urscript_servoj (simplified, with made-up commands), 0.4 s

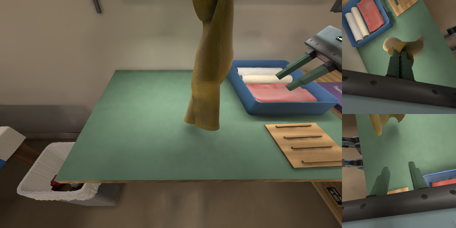R joints 117 62 -56 91 117 -97 -54, 522 -314 222, 4 58 -82, 100 0 5, 40. L joints 152 -1 -70 42 117 -98 -76, 544 -73 420, 0 -53 -85, -71 60 -37, 3. Torso joints 316. Base. Head 0 48. Camera 221 0 415, 67 0 -74, 0 -100 0
right: servoj([2.0378, 1.0747, -0.9772, 1.5859, 2.0405, -1.6939, -0.9392])
right: rq_move(163)
left: servoj([2.6615, -0.0253, -1.2161, 0.7363, 2.0459, -1.7066, -1.3231])
left: rq_move(248)
set_torso([0.316])
set_base([0.000, 0.000, 0.0000])
set_head([0.0001, 0.8333])

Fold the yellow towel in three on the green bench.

left: servoj([2.6567, -0.0216, -1.2160, 0.7448, 2.0442, -1.7026, -1.3225])
left: rq_move(245)
set_head([0.0001, 0.8362])
